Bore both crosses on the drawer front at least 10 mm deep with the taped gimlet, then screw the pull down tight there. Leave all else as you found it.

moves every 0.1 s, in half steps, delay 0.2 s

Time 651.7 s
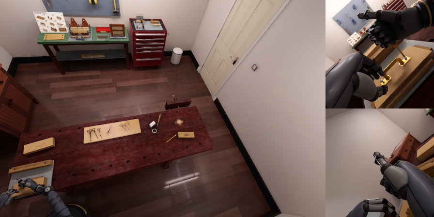C558 R259847255406485470472486595000t566595579i522543574m505539569r488537564l472541561e368859191 L252868242503593537492537408020t515471625i521436625m504436625r488435622l472433610e173834171

R499496513496542501500e418504420
R498490501496512501500e483500483
R500490490497476502500e565496555
R504496481497446502500e611486608
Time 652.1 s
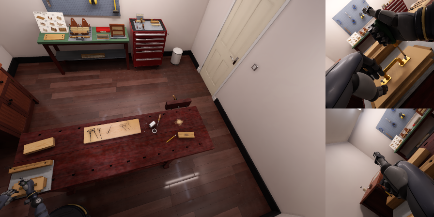C558 R258846261402485515517487598000t566595579i522543573m505539569r488537564l472541561e347863167 L252868242503593537492538408020t515471625i521436625m504436625r488435622l472433610e173834171

R510502476498426501500i500501500m500501500r500501501l500501500e611470633
R514502471499412498500
R518502470499402498500m500501500
R525502473499398498500i500500496m500502495r500501496l500500498
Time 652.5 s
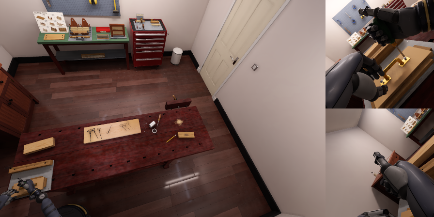C558 R258845256403484483484488598000t566595579i522543574m505539569r488537565l472540561e365861185 L253868242503593537492538408020t515471625i521436625m504436625r488435622l472433610e173834171

R531500478502398499500
R536500485502398499500
R538500491502396499500e411448625
R539500500502396499500e383440615
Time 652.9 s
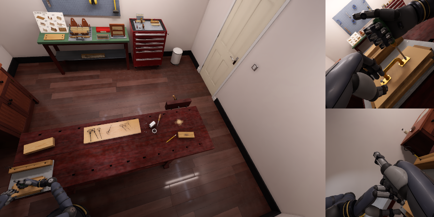C558 R264845248439484423423488563000t566595579i522543574m505540570r488537565l472540561e368851214 L252868242503593537492538408020t515471625i521436625m504436625r488435622l472433610e173834171

R535498505502408499500e379444588
R521496505503446501500e422464549
R508496502503480501500
hold
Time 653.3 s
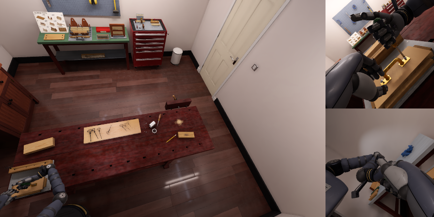C558 R275845246505484401401489497000t566595579i522543574m505539569r488537564l472540561e347840236 L252868242503593537492538408020t515471625i521436625m504436625r488435622l472433610e173834171

hold
hold
R498506501499500503500
R496512501497506502500
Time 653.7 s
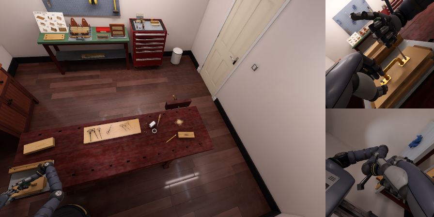C558 R276845246513484402401489489000t566595579i522543573m505539569r488537564l472540561e343839238 L253868242503593537492538408020t515471625i521436625m504436625r488435622l472433610e173834171

R483512500498542501500r500502497
R470512499500580500500
R466510504497598499500l499501498e622556399
R466510511496602501500e600550385
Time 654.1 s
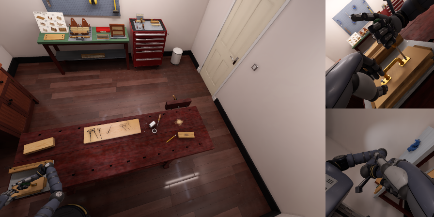C558 R274845246502483401401487501000t566595579i522543573m506539569r489536564l472540561e347841235 L252867242503593538492538408020t515471625i521436625m504436625r488435622l472433610e173834171

R466510518497604502500e572548372 L497500502
R468510524498606501500 L497500502
R474510530496606501500
R481508532497602502500
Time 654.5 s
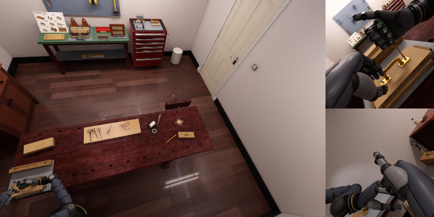C558 R264845248436483425426486566000t566595579i522543573m506539569r489537564l472539561e368852213 L253868242503593537492538408020t515471625i521436625m504436625r488435622l472433610e173834171

R489508534498594504500
R496508532498586504500e370532337
R498506526497568502500e374512370
R500498514496536501500
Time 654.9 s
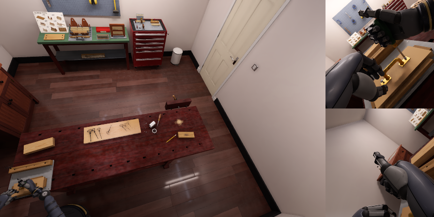C558 R258845257402483486489486598000t566595579i522543573m506539569r489537564l472540561e361862182 L253867242503593537492538408020t515471625i521436625m504436625r488435622l472433610e173834171

R503494501498498501500
R505492487499460503500e584494576
R507496478499436503500
R510498472500418500500
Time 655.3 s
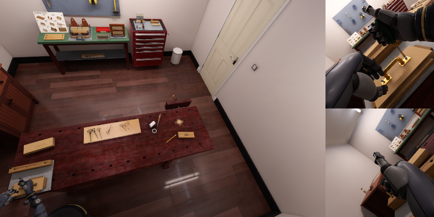C558 R258845261402483513515487598000t566595579i522543573m505539569r488537564l472540560e349864168 L252868242503593537492538408020t515471625i521436625m504436625r488435622l472433610e173834171

R513500469501406497500
R520502472501398497500
R527502476501396497500e498446645
R534500482502398499500e461448637
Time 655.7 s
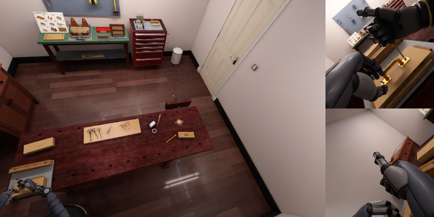C558 R260844253411481458460487591000t566595579i522543573m505539569r488537564l471540560e369857197 L253867242503593537492538408020t515471625i521436625m504436625r488435622l472433610e173834171

R538500488502398499500e425450624
R539500493502396499500e393448613
R536500499502396499500e368444601
R526502502502426499500e395456565
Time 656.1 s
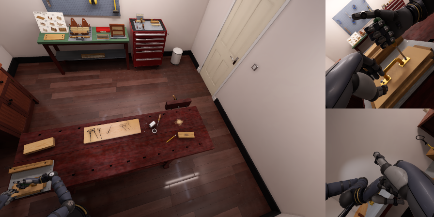C558 R269845246463482409409487540000t566595579i522543573m505539569r488537564l472540560e362847225 L253867242503593537492538408020t515471625i521436625m504436625r488435622l472433610e173834171

R511508502502466499500
hold
hold
hold
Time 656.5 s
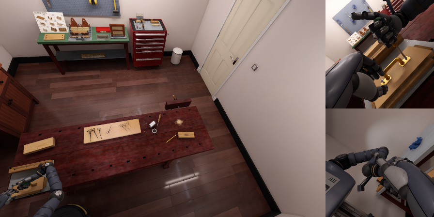C558 R276845246512482402401488490000t566595579i522543573m505539569r488537564l472540561e343839238 L252868242503593537492538408020t515471625i521436625m504436625r488435622l472433610e173834171

hold
R497508499
R496510501500506500500
R483512500500542500500
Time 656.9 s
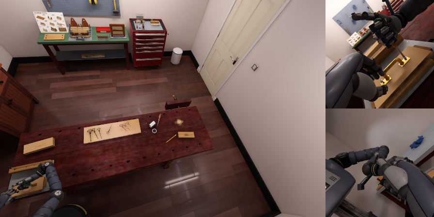C558 R276845246513483402401487489000t566595579i522543573m505539569r488537564l472540561e342838239 L252868242503593537492538408020t515471625i521436625m504436625r488435622l472433610e173834171

R470512499497580499500
R466510504497598499500e623554403
R465510512497602502500e603548388
R465510519497604502500
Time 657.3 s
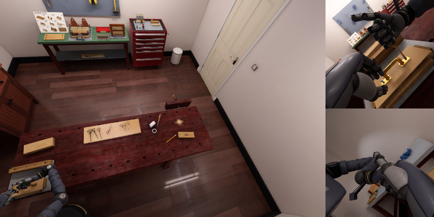C558 R271846245485484403402487517000t566595579i522543573m506539569r489537564l472539561e354844231 L252867242503593538492538408020t515471625i521436625m504436625r488435622l472433610e173834171

R468510524496606501500
R474508530497606502500
R481508532497602502500
R489508534497592502500
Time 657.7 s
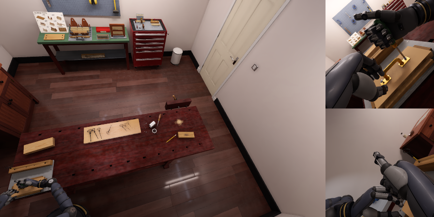C558 R262846250423484438440486579000t566595579i522543573m506539569r489537564l472539561e371853207 L252867242503593538492538408020t515471625i521436625m504436625r488435622l472433610e173834171

R496508532497582502500e382534346
R498508528497568502500e363516361
R500500517497542502500e405502412
R503494505498510501500e479500480
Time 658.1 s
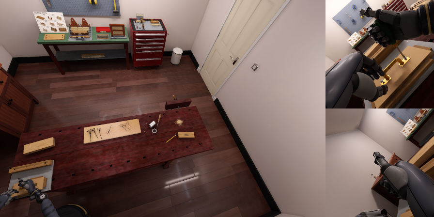C558 R258846259402483499502486599000t566595579i522543573m506539569r489537564l472540561e356863176 L252867242503593537492538408020t515471625i521436625m504436625r488435622l472433610e173834171

R505492489499470503500
R505494479499440503500e614488613
R509498474499422503500i500501499m500501500r500501501l500501500e612470641
R511500470500410500500e587454651
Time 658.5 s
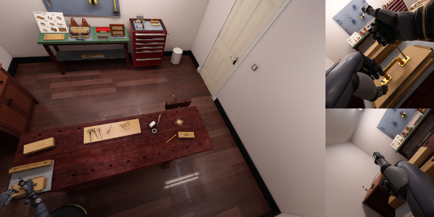C558 R258845260402482507509487599000t566595579i522543573m505539569r488537564l471540560e352863171 L252868242503593537492538408020t515471625i521436625m504436625r488435622l472433610e173834171

R518500470502400499500i500501497m500502496r500502497l500501498
R526502475501398497500
R531500481501398497500
R536500485502398499500
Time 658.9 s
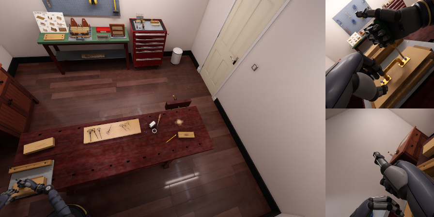C558 R261845251417481447449487585000t566595579i522543574m505539570r488537565l472540561e370855202 L252867242503593537492538408020t515471625i521436625m504436625r488435622l472433610e173834171

R538500491503396501500
R535500498503396501500
R528502502502414499500
R515506504502454499500
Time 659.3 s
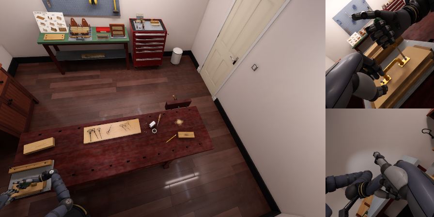C558 R270845246475482405405487527000t566595579i522543574m505539569r488537564l472540560e357846228 L253867242503593537492538408020t515471625i521436625m504436625r488435622l472433610e173834171

R506508501 L502500499
R503506498501496502500
hold
hold
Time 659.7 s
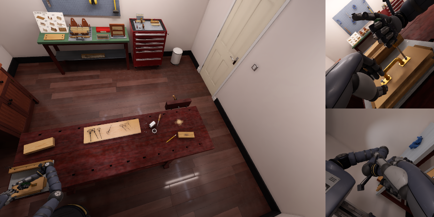C558 R276845246512482402401488490000t566595579i522543573m505539569r488537564l472540560e342839238 L252868242503593538492538408020t515471625i521436625m504436625r488435622l472433610e173834171

hold
R497508499
R496510501500508500500e509502499
R483512500500542500500e561524472
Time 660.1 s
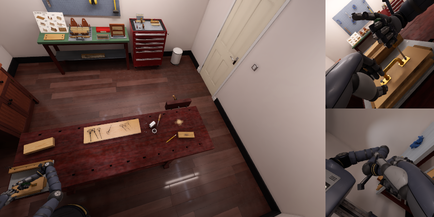C558 R276846246513482402401487489000t566595579i522543573m505539569r488537564l472540560e341839238 L252868242503593537492538408020t515471625i521436625m504436625r488435622l472433610e173834171

R468512500497580499500e610548431
R465510505497598499500
R465510512497604502500
R465510519497606502500
